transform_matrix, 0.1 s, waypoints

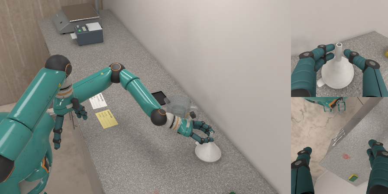R 299 56 1236, 0 0 -100, 0 100 0, 126, tips 0 -75 146, 12 74 147, -12 74 147. L 713 426 1013, 90 25 -36, 26 -97 0, 20, tips 0 18 145, 12 -19 146, -12 -20 146. Camera 779 -524 1914, -28 74 -61, 93 36 1
right matrix: -1.000 0.001 0.001 0.299 0.001 1.000 0.000 0.056 -0.001 0.000 -1.000 1.236; gripper: 0.126; thumb: 0.000 -0.075 0.146; index: 0.012 0.074 0.147; middle: -0.012 0.074 0.147
left matrix: 0.350 0.261 0.900 0.713 0.090 -0.965 0.245 0.426 0.933 -0.005 -0.361 1.013; gripper: 0.020; thumb: 0.000 0.018 0.145; index: 0.012 -0.019 0.146; middle: -0.012 -0.020 0.146

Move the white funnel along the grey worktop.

right matrix: -1.000 0.000 0.000 0.299 0.000 1.000 0.000 0.056 0.000 0.000 -1.000 1.236
left matrix: 0.351 0.260 0.899 0.713 0.081 -0.965 0.248 0.426 0.933 -0.014 -0.360 1.014; gripper: 0.012; thumb: 0.000 0.014 0.145; index: 0.012 -0.013 0.146; middle: -0.012 -0.016 0.147
